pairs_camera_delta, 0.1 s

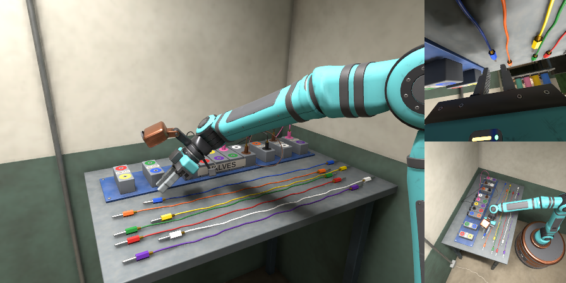R -151 133 841, -69 72 0, 32 31 -90, 24. Base. Camera 452, 0 -95 -32

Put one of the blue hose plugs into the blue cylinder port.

position x=-5 y=+15 z=+3 | base forward=+0 left=+0 turn_left=+0.0
